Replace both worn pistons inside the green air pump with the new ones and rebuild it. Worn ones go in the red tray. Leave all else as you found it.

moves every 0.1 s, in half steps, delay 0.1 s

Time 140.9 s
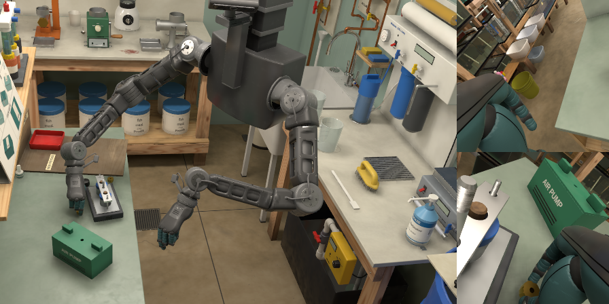C533 R398831634500600500526500403008t516531624i515564625m507545563r490544555e427754732 L486790559500600500554500584015t515475624i515431626m507457574r490460566e589756586

hold
R500502498t500508498i501493498
R500504498t499500500i500499500
Rt500498500i500502500
R502498500t500496500i500504500
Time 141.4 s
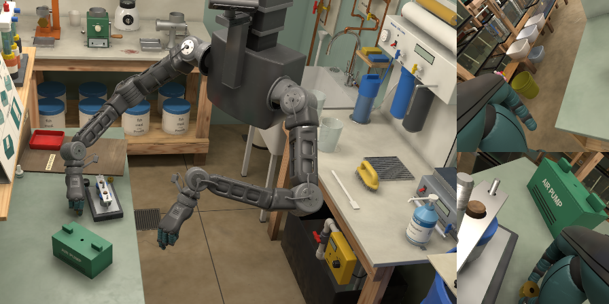C533 R398831634500600500526500403010t516530624i515565625m507545563r490544555e428754732 L486790559500600500554500584015t515475624i515431626m507457574r490460566e589756586

R504474503500504500500t500492500i500508500m500500502r500499502
R505444505500514498500t500492500m500499506r500497506
R515424515499536494500i500504500r500497506e497484565
R528418524496558489500m500500506r500498507e520504582
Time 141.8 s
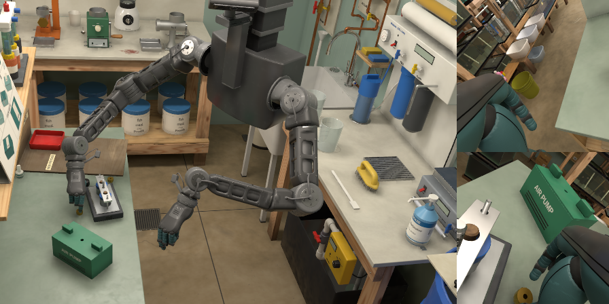C533 R398825634500600500522500402020t516523624i515572625m507545565r490542558e426752736 L486790559500600500554500584015t515475624i515431626m507457574r490460566e589756586

R535416530497570487500m500499505e539520579
R533416529497574487500m500499505r500500504e539516569
R531422529497578487500e533508558
R534432532495578487500e533512546
